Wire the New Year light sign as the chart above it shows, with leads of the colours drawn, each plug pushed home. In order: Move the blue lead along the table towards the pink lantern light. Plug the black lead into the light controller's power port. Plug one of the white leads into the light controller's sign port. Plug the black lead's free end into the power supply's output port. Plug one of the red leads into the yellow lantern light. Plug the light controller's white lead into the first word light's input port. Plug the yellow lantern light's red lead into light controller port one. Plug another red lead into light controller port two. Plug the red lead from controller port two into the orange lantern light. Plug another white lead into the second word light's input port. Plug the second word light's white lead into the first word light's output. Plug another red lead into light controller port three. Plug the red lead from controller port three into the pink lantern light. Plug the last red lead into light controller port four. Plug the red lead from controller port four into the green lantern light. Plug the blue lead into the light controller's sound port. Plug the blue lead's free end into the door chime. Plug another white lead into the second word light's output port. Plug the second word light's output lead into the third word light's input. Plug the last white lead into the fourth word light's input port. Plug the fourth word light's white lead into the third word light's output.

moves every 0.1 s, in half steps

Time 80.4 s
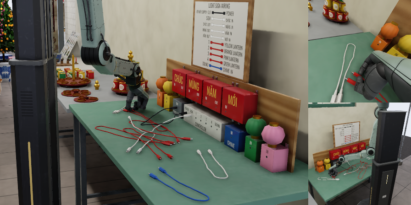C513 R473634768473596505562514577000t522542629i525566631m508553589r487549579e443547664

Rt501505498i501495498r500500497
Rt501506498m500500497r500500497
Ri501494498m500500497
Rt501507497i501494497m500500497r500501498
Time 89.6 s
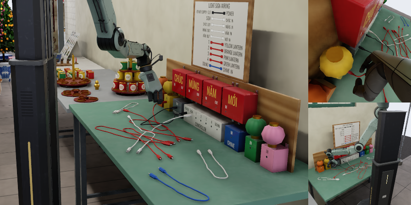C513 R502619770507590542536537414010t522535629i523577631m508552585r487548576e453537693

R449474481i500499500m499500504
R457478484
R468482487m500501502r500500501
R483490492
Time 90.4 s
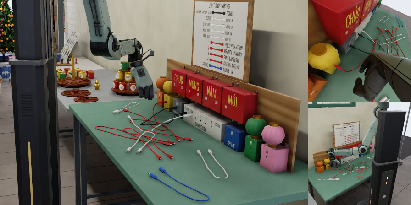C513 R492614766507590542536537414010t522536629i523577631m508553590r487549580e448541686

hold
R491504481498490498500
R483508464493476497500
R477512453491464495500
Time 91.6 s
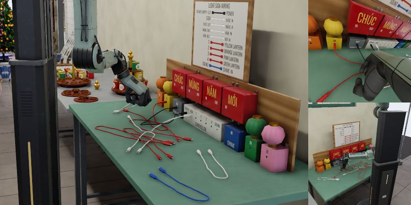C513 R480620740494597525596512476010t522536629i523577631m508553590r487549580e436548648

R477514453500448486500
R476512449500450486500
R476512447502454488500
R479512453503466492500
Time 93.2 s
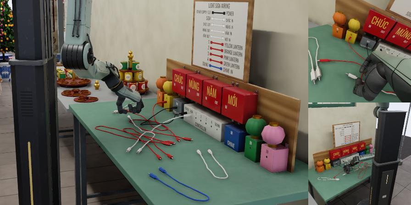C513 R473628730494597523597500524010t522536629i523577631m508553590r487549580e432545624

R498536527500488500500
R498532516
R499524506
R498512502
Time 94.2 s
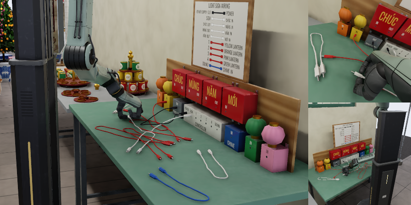C513 R472634733493597523596500528005t522538628i524573631m508553590r487549580e433546629

Ri501495500
Ri500495500
Rt500501500i500495500
Rt499502500i500495500
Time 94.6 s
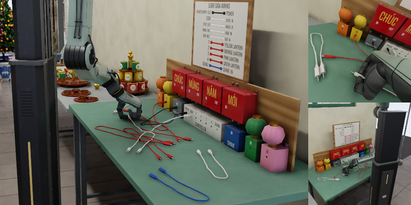C513 R472634733493597523596500528001t523540628i524568631m508553590r487549580e433546629

Rt500499500i500499500
R500502500t500502499i500497498m500500498r500500499
Rt501504499i501496498m500500497r500500498
Rt500504499r500500497
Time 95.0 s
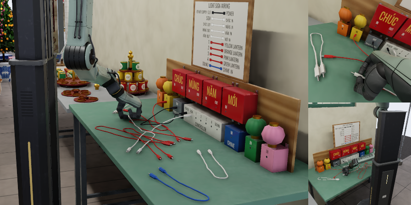C513 R472635733493597523596500528000t523541628i525567630m508553587r487549578e433546629

Rm500500498
hold
hold
hold
hold
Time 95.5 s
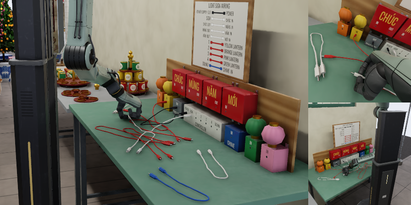C513 R472634733493597523596500528000t522541628i525567630m508553586r487549577e433546629

R502490500
R500478500
R500474500t501504499i500497499r500500499
R500478500i500496499m500500499
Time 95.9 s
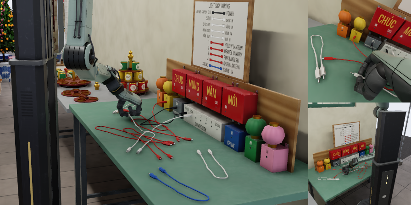C513 R472631733493597523596500528000t522542628i525566630m508553586r487549576e432546628

R500488500t501505498i501496498m500500497r500501498
Rt501506498i501494497m500500496r500501497
hold
Rt501507497i501493496m500500497r500501497
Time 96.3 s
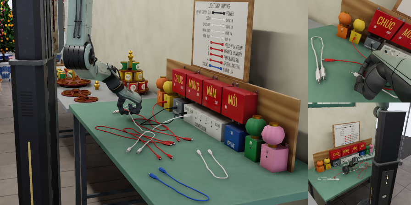C513 R472629733493597523596500528000t523543628i525566631m508553582r487550573e432546627

Rt501507497m500500497r500501497
hold
Rt501509496i502491495m500500498r500500498
hold
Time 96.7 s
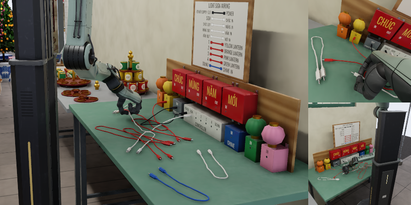C513 R472629733493597523596500528000t523543628i525566631m508553579r487551570e432546627

R500496500t501510496i502490495m500501498r500501498
R502474502
R508452503500506500500
R524440509498528502500i502490494m500500498r500500499
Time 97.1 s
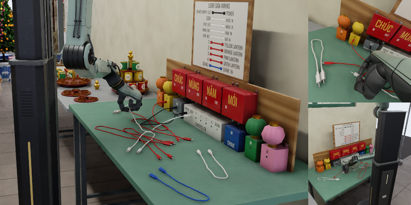C513 R473624733493597523596500527000t523543629i525566631m508554577r487551568e432546626

R539440515499550506500t501512494i502488492
R548450521499560506500i502487492m500500499
R550466525497564507500t501514493i502486491m500500501
R550472525499564508500t502514493i503485491r500500501
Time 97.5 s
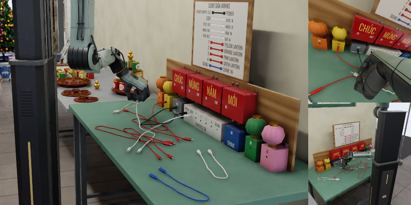C513 R483613737499597525599505485000t523544629i527566632m508554576r487551568e435548640

R548474521501564508500m500500502
R547474519501564506500t502515492i501484490r500499502
R548472521501564506500
R550472525501564508500t502516491i503483489
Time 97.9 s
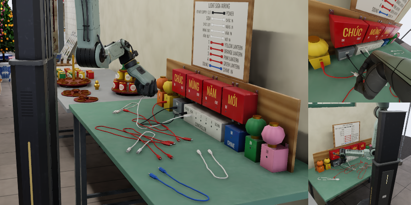C513 R493607741505596526580511441000t522544629i525566632m508554578r487550570e439548659

R552474527503564506500
R561476530503564506500t503517491i504482488
R569480530503558504500
R563486527502536502500t503518490i504481487r500501499
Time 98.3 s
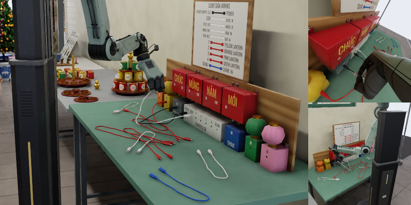C513 R507602748513596525544517412000t523544629i525565632m508554578r487550570e449543679

R549494519502516502500
R525498508t503519489i504480486m500500499
hold
R500498500t503519490i504481487r500500499
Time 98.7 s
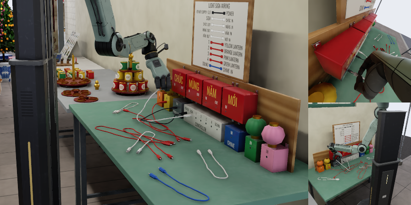C513 R513602750514596524537518409000t523544629i525565632m508554577r487551569e453540685

Rt502515492i503484489m500500498r500501498
Rt502510495i502488492
Ri502489493
hold
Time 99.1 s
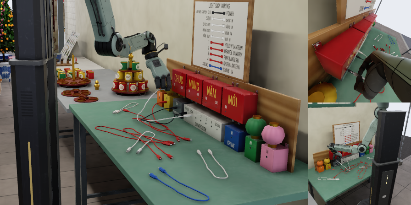C513 R514602750514596525537518409000t523544629i526565632m508554575r487552567e453540685

Rt501510495
hold
hold
R513500504
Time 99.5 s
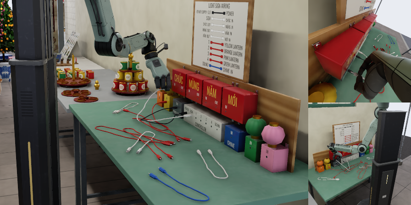C513 R513602750514596525537518409000t523544629i525565632m508554575r487552567e453540685

R524502509
R521502507
R511500504
R507498503
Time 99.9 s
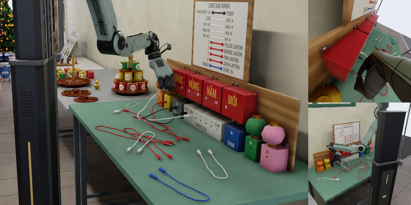C513 R517602752514596525537518409000t523544629i525565632m508554575r487552567e455539687

R506498501500500498500
R504500501
hold
hold
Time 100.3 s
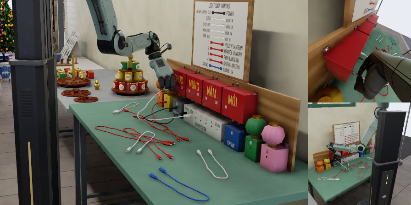C513 R518602752515596524538517409000t523544629i525565632m508554575r487552567e456539688

Rt502511495i502488492
Rt503514493i503485490
R502498502
R504498501t502510496i502489493
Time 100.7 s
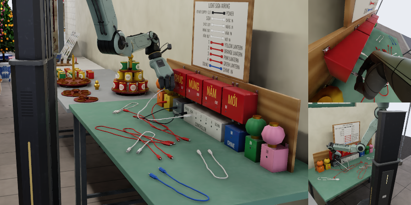C513 R518602752515596524538517409000t523543629i525565632m508554575r487552567e456539688

R507498503t502511495i502488492
R509500505t502513493i503486490
R511498506t503516492i504484489
R511498506t503518491i504482488
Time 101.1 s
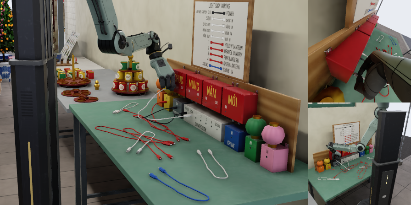C513 R519601753515596524538517409000t522543629i525565632m508554575r487552567e457538689

R511500506t504519489i505480486
R511498506t504521488i505478484
R513496506
R517496508
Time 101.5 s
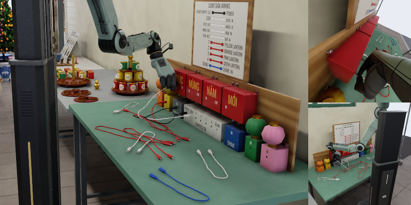C513 R520601753515596524537517409000t522544629i525565632m508554575r487552567e457538689

R518498512
R518502512
R513498508
R513494506t504521488i505479485
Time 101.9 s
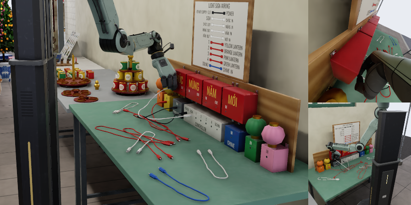C513 R521601753515596524537517409000t521544629i525566632m508554575r487552567e458537690

hold
R511498506500500500500
hold
hold
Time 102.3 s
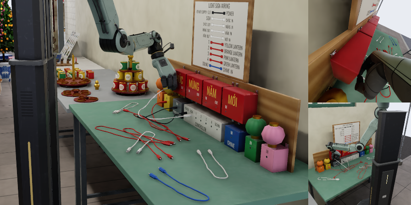C513 R521601753515596524537517409000t521544629i525566632m508554575r487552567e458537690

hold
hold
R507500505
R500500502
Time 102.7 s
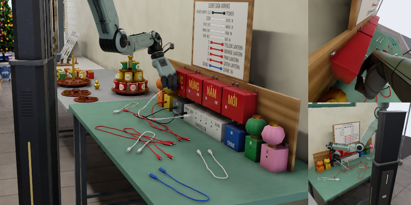C513 R521601753515596524537517409000t521544629i525566632m508554575r487552567e458537690

R496500499
R492502497
Rt504520489i505480486
R493500497t503520488i505479485
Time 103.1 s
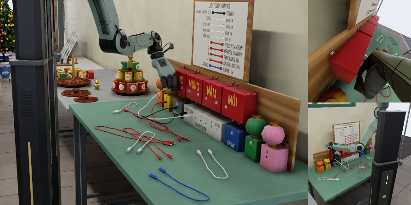C513 R521601753515596524537517409000t522544629i525565632m508554575r487552567e457538689

Rt503521487
hold
Rt502516491i504483489
R496500499t500506497i501494497
Rt500499500i500501500
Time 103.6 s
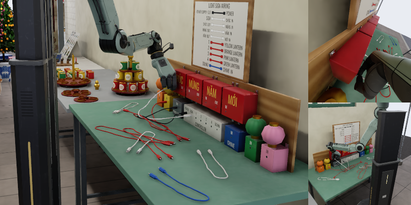C513 R521601753515596524537517409000t522544629i525565632m508554575r487552567e457538690

hold
Rt500499500i500501500
Rt500498500i500501500
R500502500t500496500i500503500
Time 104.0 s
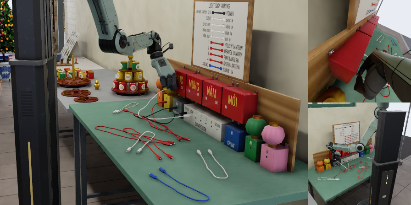C513 R520601753515596524537517409000t523542629i524567632m508554575r487552567e457538689

Rt500494500i499509499m500499504r500498504
Rt500493500i499512498m500499507r500498506
Rt500496500i499507499m500501508r500499506
Rt500499500i500501500m500500507r500499507
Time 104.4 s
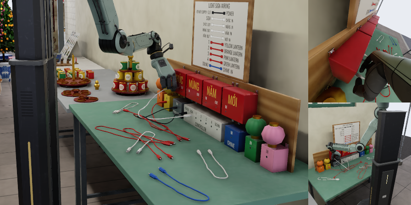C513 R520602753515596524537517409011t523535629i524578630m508553582r487550572e457538689

R498498498m500500506r500499506
R483488492500498500500t500501500m500499505r500498505
R464478487500492500500
R443478486498472498500
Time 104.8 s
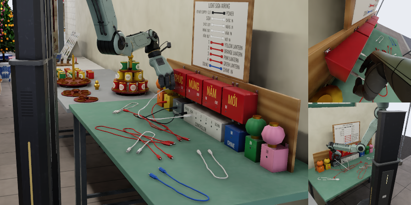C513 R516599752514596525540517410009t523536629i524577631m508553589r487548579e454540686

R433486487495450497500m500500501
R437504495495438497500
R446522506495434497500
R455530513497434496500
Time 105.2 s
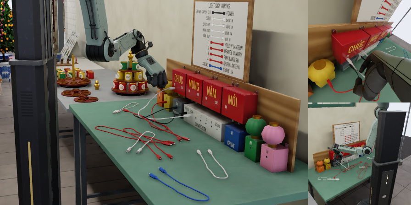C513 R503599751506597525574513434009t523537629i524577631m508552589r487548579e445545673

R462532514499434496500
R463530511499434496500
R461528510499434494500
R461528512501436494500
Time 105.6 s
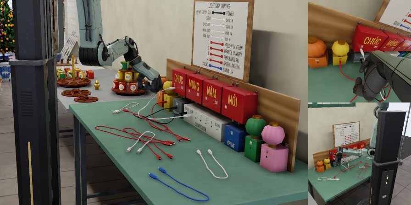C513 R494606754496597524597509478009t523537629i524576631m508552589r487548579e440548660

R464530513501436496500
R464530513503434495500
R464530513503434495500
R462532514503436495500
